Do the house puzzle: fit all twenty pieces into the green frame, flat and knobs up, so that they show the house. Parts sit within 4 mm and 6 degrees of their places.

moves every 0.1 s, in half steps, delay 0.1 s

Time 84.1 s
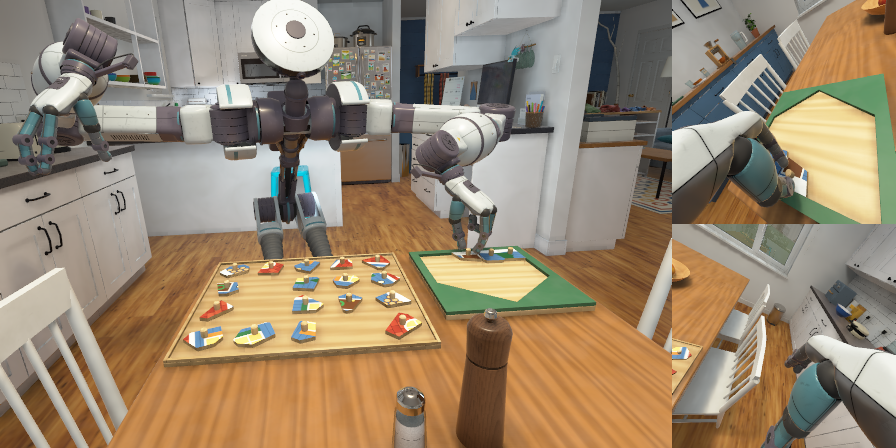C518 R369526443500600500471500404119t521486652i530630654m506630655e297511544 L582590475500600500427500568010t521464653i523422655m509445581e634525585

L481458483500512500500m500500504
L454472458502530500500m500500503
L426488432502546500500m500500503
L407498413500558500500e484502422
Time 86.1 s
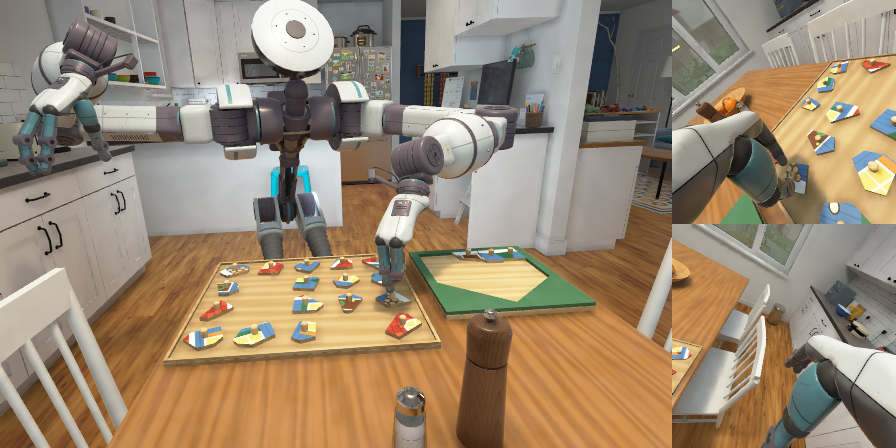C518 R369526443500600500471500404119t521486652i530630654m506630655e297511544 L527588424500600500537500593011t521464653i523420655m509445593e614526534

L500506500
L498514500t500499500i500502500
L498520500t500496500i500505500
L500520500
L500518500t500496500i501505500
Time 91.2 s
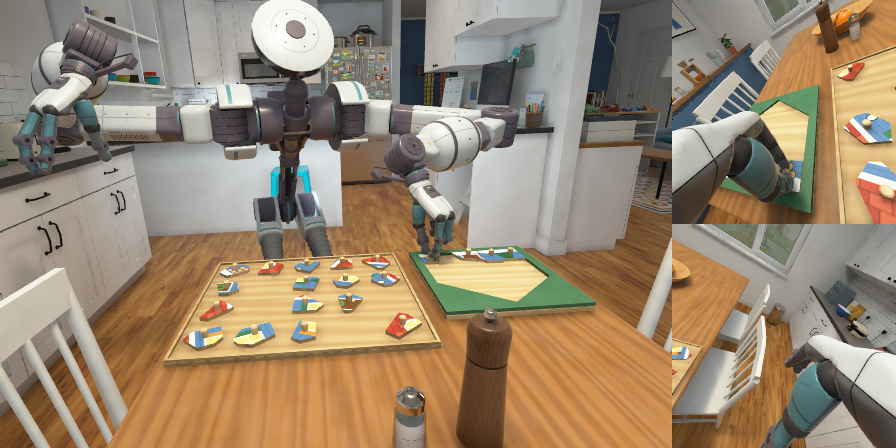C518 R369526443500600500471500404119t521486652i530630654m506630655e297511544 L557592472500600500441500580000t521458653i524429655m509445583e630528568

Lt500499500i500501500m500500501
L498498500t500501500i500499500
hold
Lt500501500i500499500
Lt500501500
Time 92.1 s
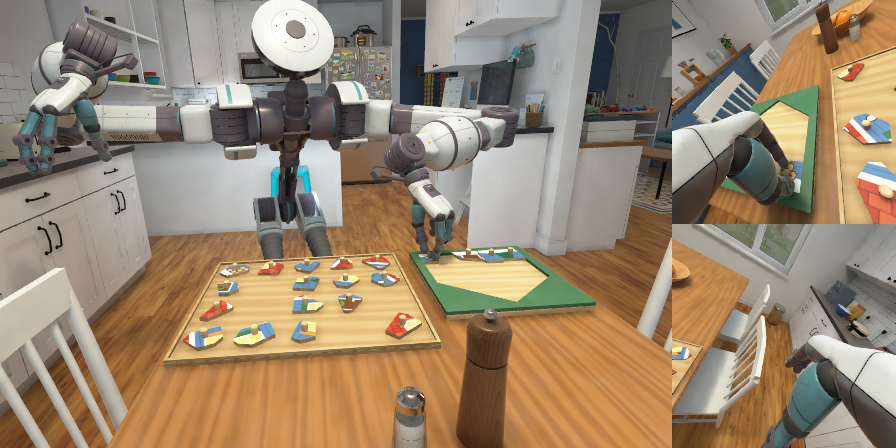C518 R369526443500600500471500404119t521486652i530630654m506630655e297511544 L557591472500600500441500580009t521463653i523423655m509445585e630528568

L498464500m500502505e499480496
L490456500m500500503e498474488
L471458499500498500500m500499503
L434472496500494500500
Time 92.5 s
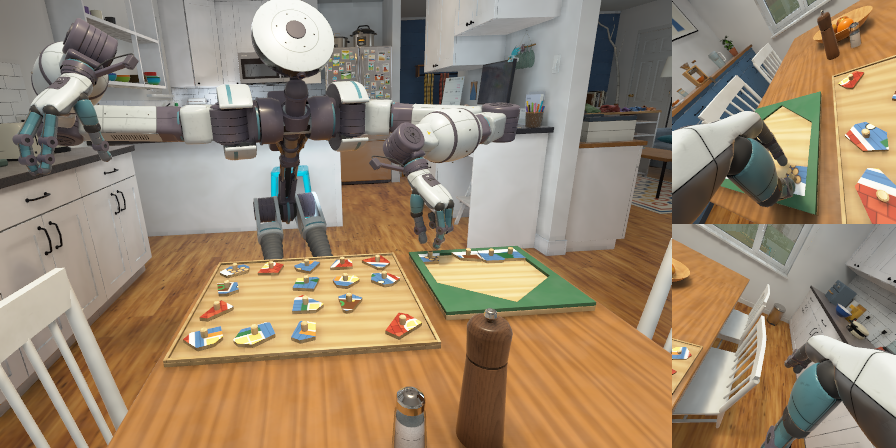C518 R369526443500600500471500404119t521486652i530630654m506630655e297511544 L556584472500600500440500580010t521464653i523420655m509447590e630525567

L399488492500490500500m499499502
L370498491502488500500e435512355
L358500492502488498500e418504342
L357500494502488498500e404468341
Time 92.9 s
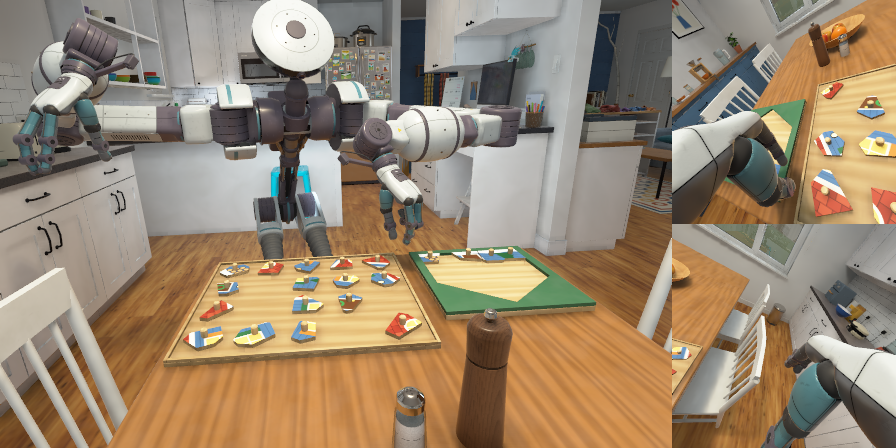C518 R369526443500600500471500404119t521486652i530630654m506630655e297511544 L534581471499600500435500576011t521464653i523420655m508446592e622526547

L358502494500488498500e386444346
L360498493500488500500e377436360
L362498493502488500500e369438374
L364498492502488500500e359434388
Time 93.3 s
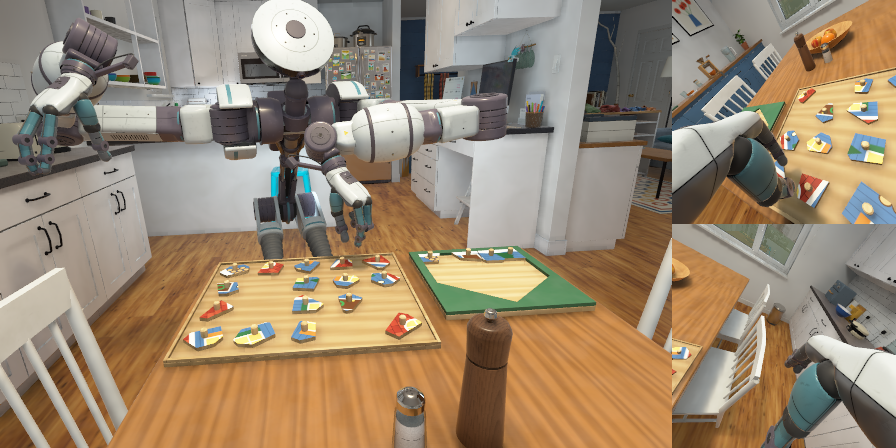C518 R369526443500600500471500404119t521486652i530630654m506630655e297511544 L504582470500600499428500570011t521464653i523420655m508446592e599517516

L362498493500488500500e350430402
L360498493500488500500e344436417
L358498494500488500500e335438431
Re500498502 L357500494500488500500e328422448
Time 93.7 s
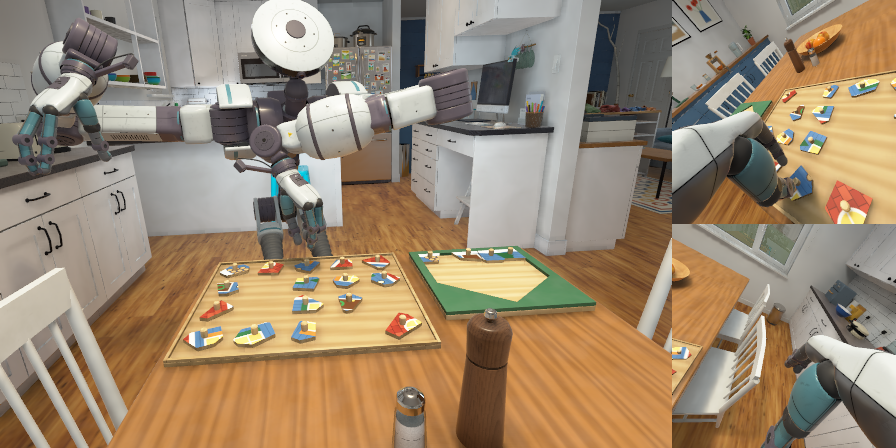C518 R369526443500600500471500404119t521486652i530630654m506630655e297511544 L475582469500600500422500563011t521464653i523420655m508446592e568503494

L358500494500488500500e346472457
L368504492500490500500e377566462
L387516494500490502500e401600469
L416526495500492502500
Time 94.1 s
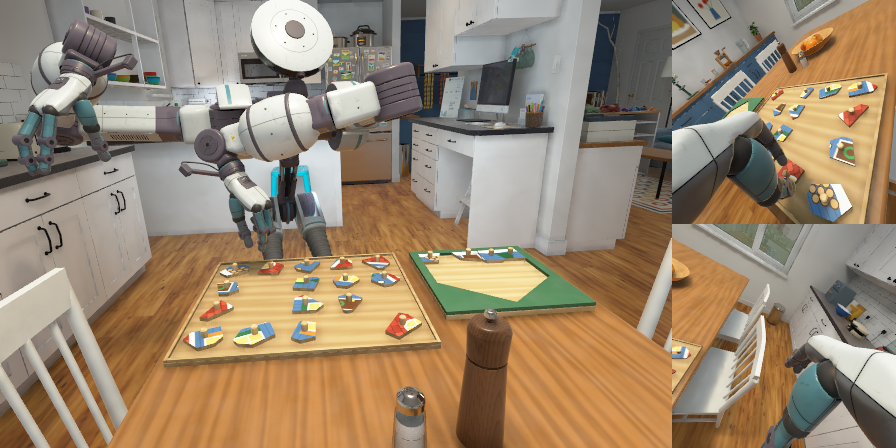C518 R368526444500600500471500404119t521486652i530630654m506630655e297511544 L445582468501600501417501556011t521464653i523420655m508446592e535500484

L442526496498496502500
L469524500
L488514500
L498506498
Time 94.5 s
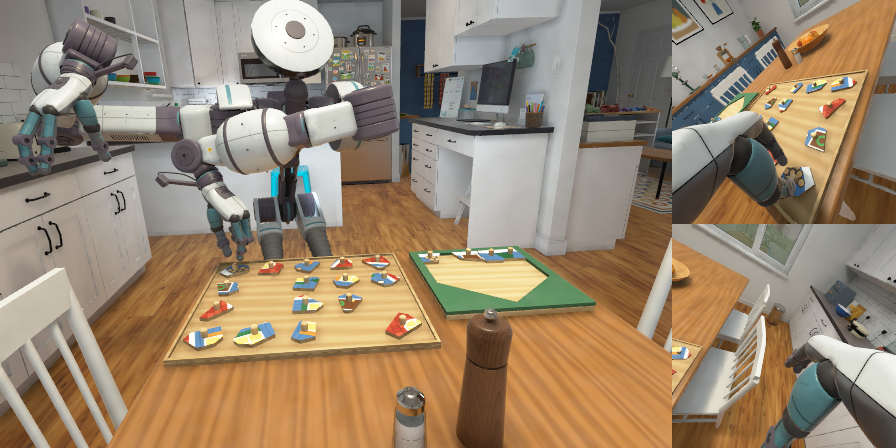C518 R369526443500600500471500404119t521486652i530630654m506630655e297511544 L435587467500600500415500553011t521464653i523420655m508446592e522511482

hold
hold
L500500502
hold
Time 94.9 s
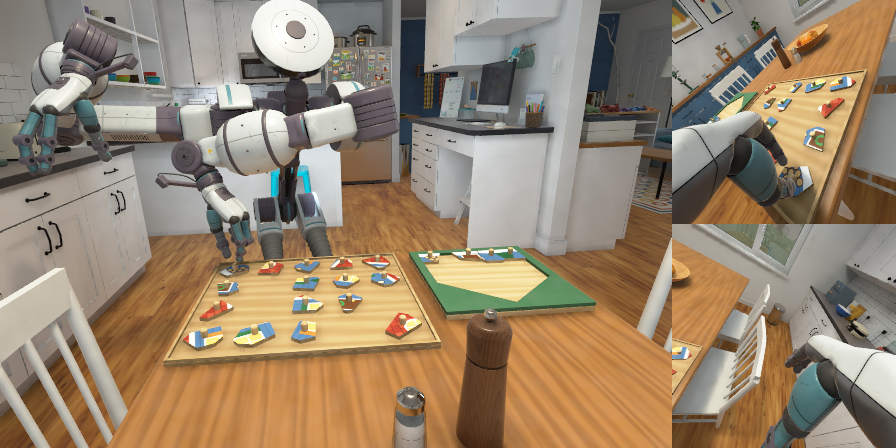C518 R369526443500600500471500404119t521486652i530630654m506630655e297511544 L435588467500600500415500553011t521464653i523420655m508446592e522511482

hold
hold
L500508500e500514500
L500516502t500498500i500503500e502528500
L500520502t501495500i501507500
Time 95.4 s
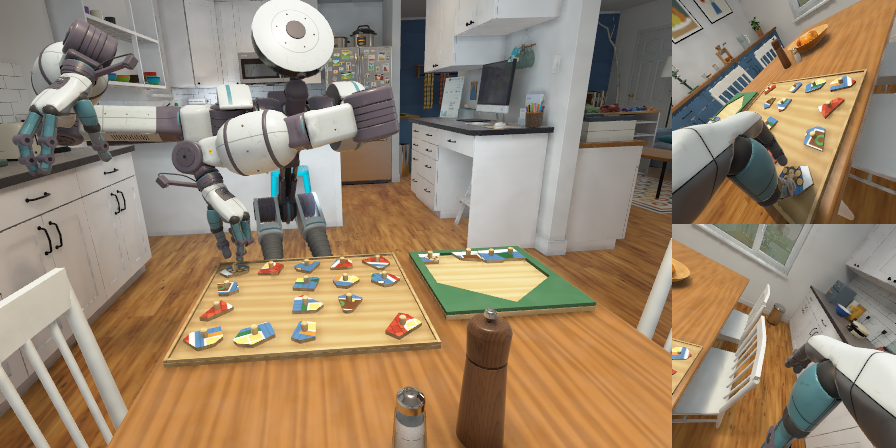C518 R369526443500600500471500404119t521486652i530630654m506630655e297511544 L435588467500600500415500553011t521464653i523420655m508446592e522512482

L500522502
L500518500t500495500i501507500e500522500
L500514502t500496500i501506500e500530500
L500510502t500496500i501507500e500528500
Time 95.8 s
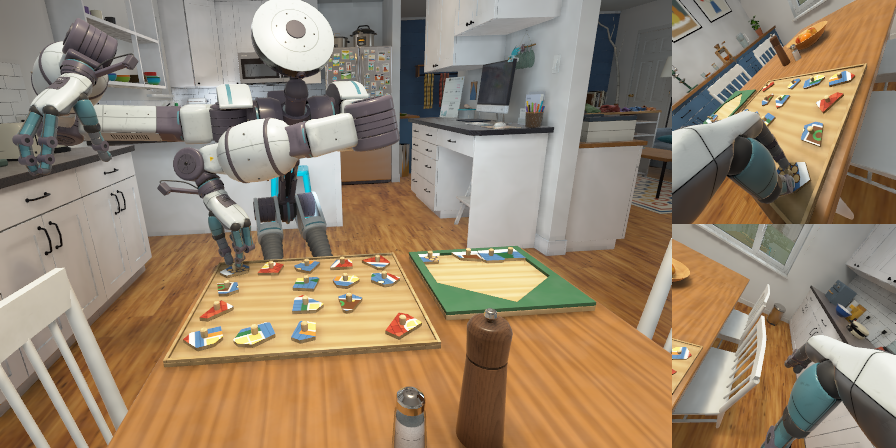C518 R369526443500600500471500404119t521486652i530630654m506630655e297510544 L435592468500600500415500553002t522459653i524427655m508446592e522517481

L500508500t500499500i500503499e504522501
Lt501495498i501506497m500500499
Lt501491497i501508496m501500496
Lt501490497i501510497
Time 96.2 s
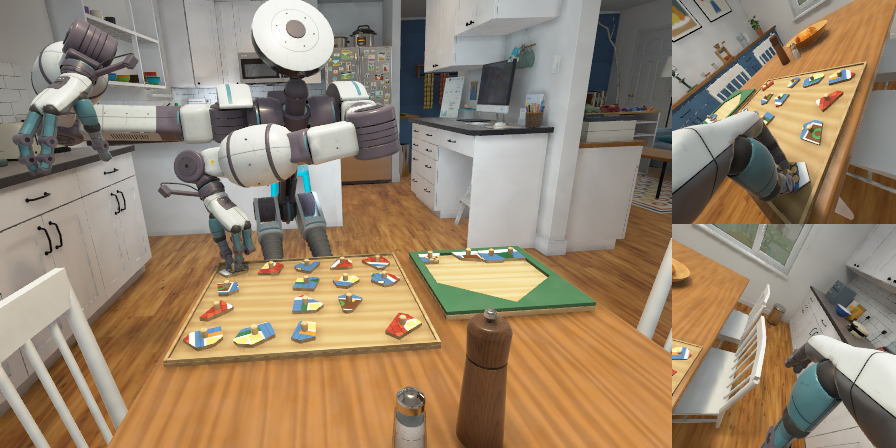C518 R369526443500600500471500404119t521486652i530630654m506630655e297510544 L435594468500600500415500553000t521458654i524429655m508446592e523521482

L500498500m500500496
L500480500m500500496e496482499
L502460500t501492498i501507498m500500496e504462499
L510446500500504500500t501493498i501506498m500500496e516454501
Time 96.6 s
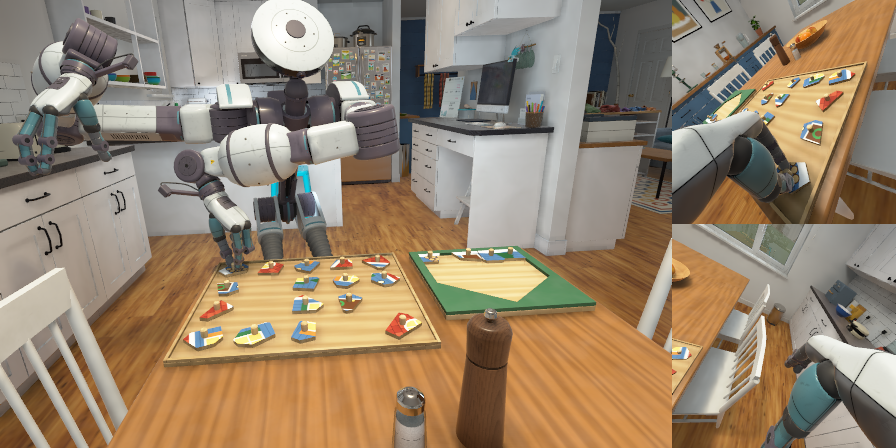C518 R369526443500600500471500404119t521486652i530630654m506630655e297510544 L435592468500600500415500553000t521458653i524430655m509446587e523520482

L524446500500512500500t501496499i501503499m500500496e533456504
L559466501500530500500m500499497e577460510
L594484501502546500500t501495499i501504499m500499499e624458522
L616496501502556500500t501494498i500506498e655460536
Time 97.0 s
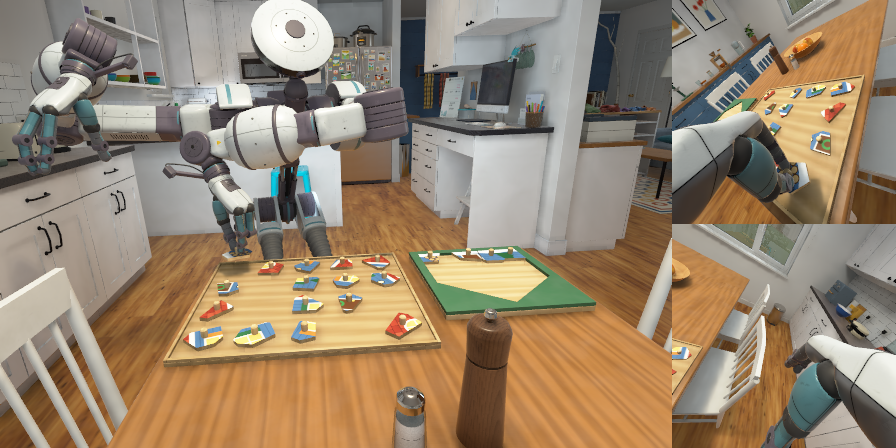C518 R368526443501600500471500404119t521486652i530630654m506630655e297510544 L440582468500600500422500562000t521458653i525429655m509446582e531511482

L622498502502560502500t501493498i500507498m500500499e669462554
L619500505502560502500t501492498i501508497m500500498e674466570
L614500503500558502500t501491498i501509497e668472585
L611500504500556502500m500499498e667484599
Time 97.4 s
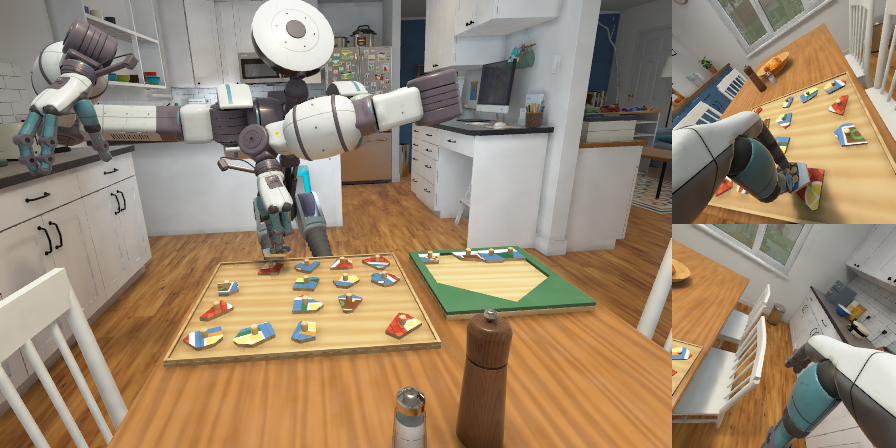C518 R369526443501600500471500404119t521486652i530630654m506630655e297510544 L465582468501600500454500589000t521458653i524430655m509445581e564503493

L609500504502554502500t502490497e657492611
L608500502502552502500e651498625
L608500500501554504500e640502639
L610500502501556504500e630502651
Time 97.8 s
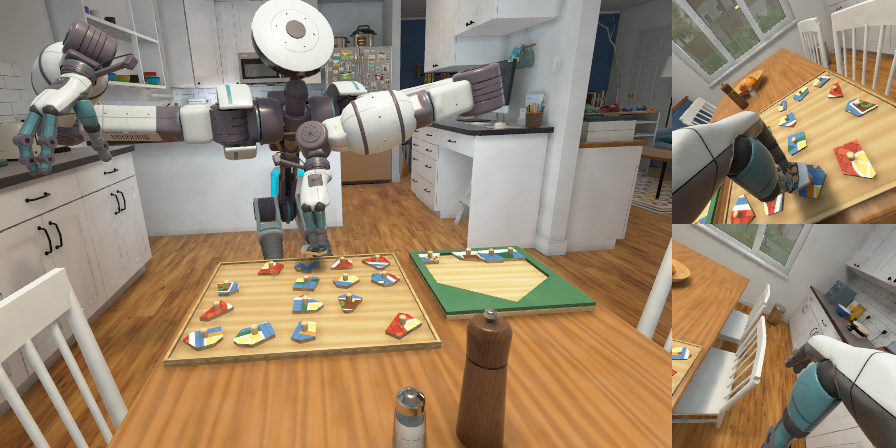C518 R369526443501600500471500404119t521486652i530630654m506630655e297510544 L488582468501600500493500600000t521457653i524430655m509444579e597500515

L610500502500554502500e609500649
Re500498500 L608500500502552502500e587498641
L604500499503552504500e566492628
L595502499503548504500e551494609
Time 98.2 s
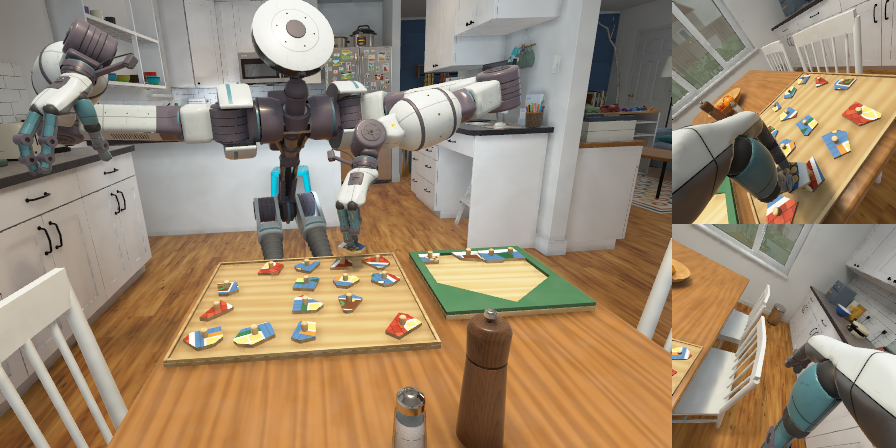C518 R369526443501600500471500404119t521486652i530630654m506630655e297510544 L511582469502600500532500595000t521457653i524430655m509444579e619500544

Re501504496 L587500496501542504500e536494587
L581500497500538502500
L579500498502538502500
L579500498502538502500
